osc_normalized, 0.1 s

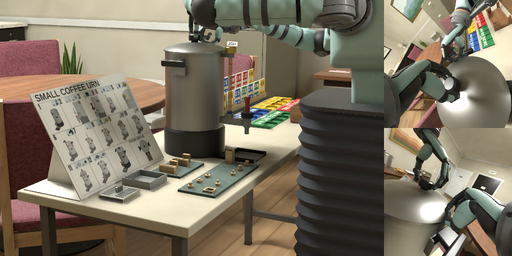R 557 -86 339, 21 58 -79, 79 38 49, 0, tips 13 35 89, 16 42 90, 5 38 53. L 544 -2 378, -1 1 -100, -56 83 1, 40, tips 12 -13 104, 20 -65 105, 5 -66 106. Base. Camera -330 1700 548, 45 -86 -24, -89 -46 0

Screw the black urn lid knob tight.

[0.000, 0.000, 0.000, 0.000, 0.000, 0.000, 1.00, 0.000, -0.019, 0.006, 0.000, 0.016, 0.009, 0.000, 0.000, 0.007, 0.000, 0.000, 0.000, -0.001, -0.001, 0.325, 0.00, 0.000, 0.000, 0.000, 0.000, 0.000, 0.000, 0.006, 0.001, 0.000, 0.000, 0.000, 0.000]
